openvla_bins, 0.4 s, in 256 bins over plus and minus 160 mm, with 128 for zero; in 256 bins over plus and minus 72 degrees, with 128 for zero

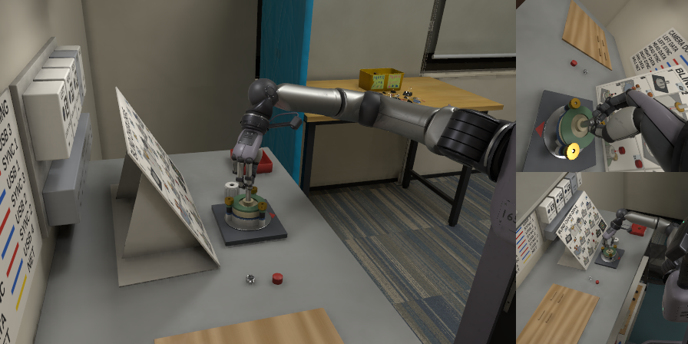R -20 24 959, -4 90 44, -39 39 -83, 11, tips 12 27 104, 20 49 105, 6 51 105, -8 36 47. Base. Camera 546, 4 -90 -43

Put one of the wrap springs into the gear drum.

128 132 129 128 128 128 0 128 128 128 128 128 128 128 128 128 128 128 128 128 128 128
